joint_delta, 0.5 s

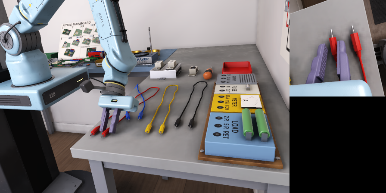R joints 4 53 -10 114 -86 39 -33, 499 -215 15, -5 -64 -76, -100 8 0, 19. Torso joints 540. Base. Camera 814 -680 296, -35 87 -35, 94 33 -12

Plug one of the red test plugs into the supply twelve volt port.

R499503499499497498506482
